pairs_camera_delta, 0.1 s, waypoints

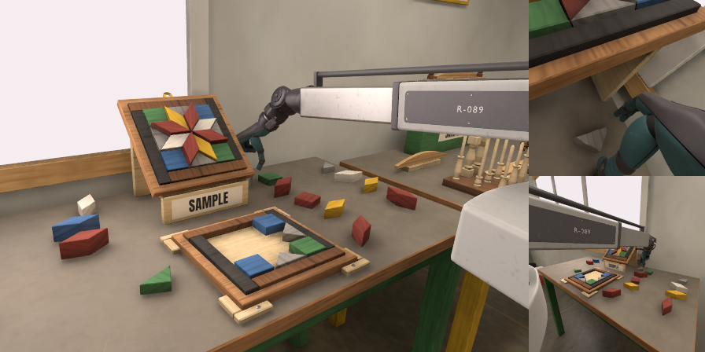R -57 -38 1214, -5 94 34, -94 -16 29, 71, tips 15 4 122, 24 91 123, 7 90 123, -8 31 78, -18 32 70. Base. Camera 1281, 5 -94 -34

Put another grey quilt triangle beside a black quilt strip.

position x=-3 y=+38 z=+11 rotation rx=-0.1 ry=-0.2 rz=-0.2 grip=-31 thumb thumb_x=+0 thumb_y=+14 thumb_z=+0 index index_x=+0 index_y=-18 index_z=+0 middle middle_x=+0 middle_y=-18 middle_z=+0 ring ring_x=+0 ring_y=+0 ring_z=-1 little little_x=+0 little_y=+0 little_z=+0 | base forward=+0 left=+0 turn_left=+0.0
